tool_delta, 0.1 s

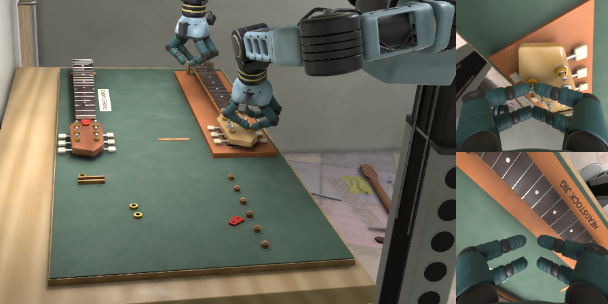R -63 471 1614, 0 100 0, 84 0 -54, 13, tips 19 -15 109, 19 15 109, -19 14 109, -19 -14 109. L 90 515 1335, 10 93 35, -96 0 26, 4, tips 19 10 109, 19 -10 109, -19 -5 107, -19 6 107. Base. Camera 574, 3 40 92, 100 -7 0

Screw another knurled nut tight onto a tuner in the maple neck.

R500500500500500500499t500500500i500500500m500500500r500500500 L504487499528499571496t500495496i500509494m500505497r500495496 B500500500
